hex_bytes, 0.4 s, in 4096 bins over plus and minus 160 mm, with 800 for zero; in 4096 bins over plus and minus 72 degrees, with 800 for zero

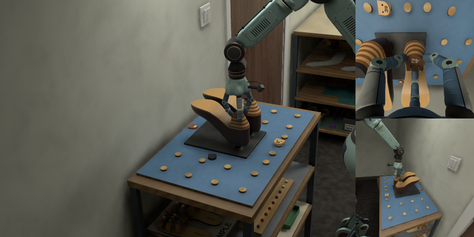R 165 829 1574, 3 100 -2, -87 2 -49, 39, tips 0 -27 146, 23 14 146, -24 14 146. Base. Camera 1001, -3 47 88, 100 7 0

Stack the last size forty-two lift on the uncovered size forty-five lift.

8017FF7E0800800800ACE8007CD80382B8128057D6809804800800800
